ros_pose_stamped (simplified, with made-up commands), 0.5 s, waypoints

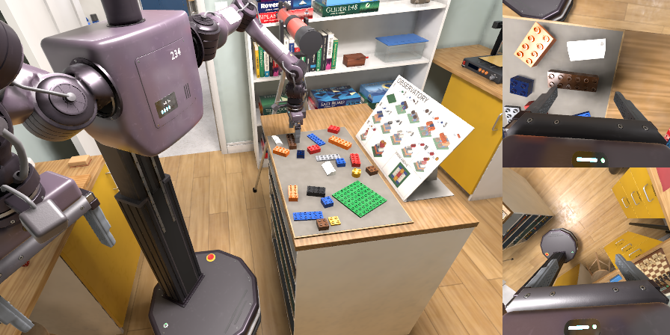R 282 -416 1250, 0 0 -100, 0 -100 0, 110. L 237 573 868, -3 5 -100, -53 85 6, 109. Base. Camera 595 -484 1557, -38 68 -62, 90 44 -8
right_pose: {position: {x: 0.2820, y: -0.4158, z: 1.2498}, orientation: {x: 1.000, y: 0.001, z: 0.000, w: 0.001}}
right_gripper: {position: 0.1100}
left_pose: {position: {x: 0.2367, y: 0.5733, z: 0.8679}, orientation: {x: 0.274, y: -0.961, z: -0.027, w: 0.007}}
left_gripper: {position: 0.1090}
base: {forward: 0.0000, left: 0.0000, turn_left: 0.000}

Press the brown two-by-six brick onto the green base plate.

right_pose: {position: {x: 0.2835, y: -0.4176, z: 1.2484}, orientation: {x: 1.000, y: 0.001, z: 0.000, w: 0.000}}
left_pose: {position: {x: 0.2382, y: 0.5706, z: 0.8669}, orientation: {x: 0.273, y: -0.962, z: -0.031, w: 0.005}}
left_gripper: {position: 0.1097}
base: {forward: 0.0001, left: -0.0007, turn_left: -0.001}
